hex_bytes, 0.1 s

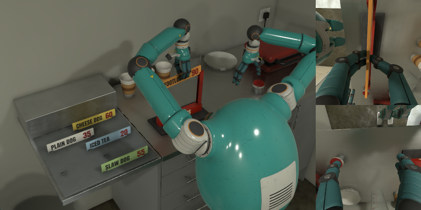R 438 1013 1585, 0 100 0, -85 0 -53, 126, tips 0 -75 146, 12 74 147, -12 74 147. L 111 944 1487, 4 100 -6, -52 7 85, 0, tips 0 9 145, 12 -8 146, -12 -8 146. Base. Camera 1199, 0 60 80, 100 0 0

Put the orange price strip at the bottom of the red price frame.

800800800800800800000800800800800800800800800800800800800800800800FF1800800800800800800800800800800800800
